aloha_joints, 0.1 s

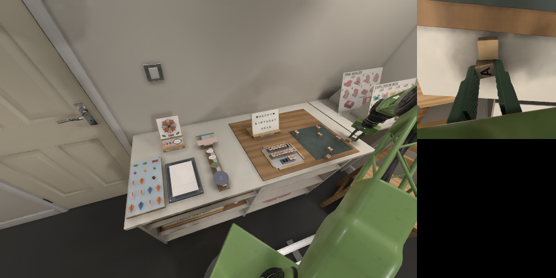R joints 14 59 64 0 57 9, 1053 -249 9, 0 0 -100, 38 92 0, 23. Torso joints 565. Base. Camera 8 236 687, 59 36 -73, 52 -85 0
[0.245, 1.026, 1.125, -0.003, 0.993, 0.151, 0.22, 0.565, 0.000, 0.000, 0.000]

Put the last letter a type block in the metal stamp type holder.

[0.245, 1.018, 1.123, -0.003, 1.002, 0.151, 0.00, 0.565, 0.000, 0.000, 0.000]
